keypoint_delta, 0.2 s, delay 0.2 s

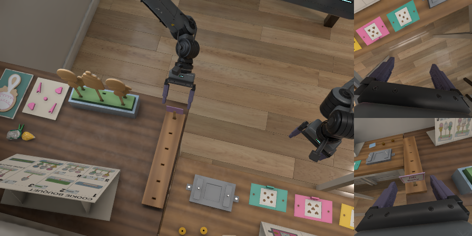R 6 1077 476, -19 59 -78, -97 0 23, 87. L 430 972 277, -11 99 0, -67 -7 74, 94. Base. Camera 1194, 1 93 36, 100 -1 0

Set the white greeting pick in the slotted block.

R495514480500501500500501501 L500500499 B500500500
